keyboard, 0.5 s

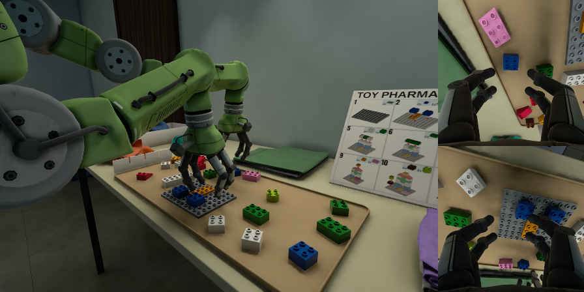R -31 212 473, 7 99 12, -85 0 53, 57, tips 18 -36 146, 18 37 147, -18 34 147, -18 -35 147. L 34 207 687, -6 99 11, -90 -1 -44, 54, tips 18 35 147, 18 -35 146, -18 -34 147, -18 35 146. Base. Camera 1031, -1 24 97, 100 3 0

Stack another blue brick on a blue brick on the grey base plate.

R> d31 r2 s15 q21 x4 L> d2 f5 s2 x1
